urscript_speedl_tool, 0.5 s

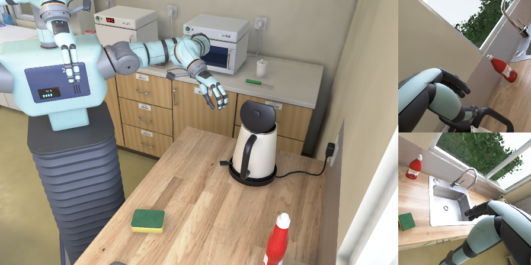R -295 316 704, 0 100 0, 38 0 -92, 81, tips 13 -10 103, 18 89 104, 3 90 105. L 65 484 836, 32 91 -28, -59 42 69, 25, tips 13 -23 103, 18 -59 105, 3 -62 104. Camera 796, 2 57 82, 100 -3 0

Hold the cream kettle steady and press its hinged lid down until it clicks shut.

speedl(in_tool([0.000, 0.000, 0.000, 0.00, 0.00, 0.00]), a=5) # right
rq_move(0) # right
set_thumb([0.000, 0.000, 0.000]) # right
set_index([0.000, 0.000, 0.000]) # right
set_middle([0.000, 0.000, 0.000]) # right
speedl(in_tool([0.010, 0.044, 0.175, 0.53, -0.19, -0.30]), a=5) # left
rq_move(157) # left
set_thumb([0.000, -0.005, -0.002]) # left
set_index([0.000, -0.001, -0.001]) # left
set_middle([0.000, -0.001, -0.001]) # left
